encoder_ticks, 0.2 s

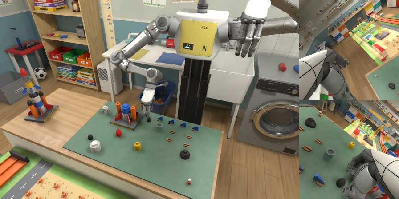R joints 33 50 -69 129 10 -83 84, 515 -163 78, -1 0 -100, 100 -1 -1, 39, tips 14 23 134, 25 78 135, 7 78 135, -11 43 72. L joints 94 69 -51 110 83 -96 61, 632 238 595, 0 0 -100, -100 0 0, 104, tips 9 10 133, 25 -112 135, 7 -113 135, -11 -113 131. Torso joints 857. Base. Camera 1328 197 830, -74 -32 -59, -39 92 -1
2422,2614,1264,3512,2164,1101,3001,39,14,23,134,25,78,135,7,78,135,-11,43,72,3120,2836,1470,3303,2995,951,2744,104,9,10,133,25,-112,135,7,-113,135,-11,-113,131,857,0,0,2048

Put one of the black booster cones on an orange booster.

2418,2612,1262,3495,2155,1118,3000,39,14,23,134,25,78,135,7,78,135,-11,44,71,3120,2837,1471,3305,2995,951,2745,104,9,10,133,25,-112,135,7,-113,135,-11,-113,131,857,0,0,2048
